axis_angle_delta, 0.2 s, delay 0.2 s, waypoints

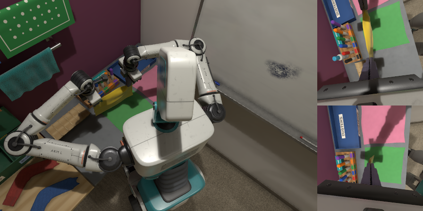R 432 10 926, 18 2 -98, -96 -21 -18, 2. L 390 204 926, 22 -10 -97, -95 -24 -19, 2. Base. Camera -209 239 1799, 44 -30 -85, -46 -89 8

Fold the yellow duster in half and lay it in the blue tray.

right position: 3.8 -6.4 0.1; rotation: -0.16 -0.76 0.62 5.1; gripper: 0.1
left position: 2.9 -6.7 0.1; rotation: -0.30 -0.70 0.65 5.8; gripper: 0.1
base: 0.0 0.0 0.0
